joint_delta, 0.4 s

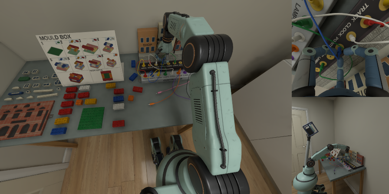R joints 0 41 53 2 75 -12, 625 6 59, 0 3 -100, 98 21 0, 20, tips 0 -18 132, 15 9 133, -16 9 133. Torso joints 139. Base. Camera 51 203 552, 49 -6 -87, -12 -99 0

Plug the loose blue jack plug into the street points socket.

R493497504484496510497t500503500i497499500m503498500 B500500500
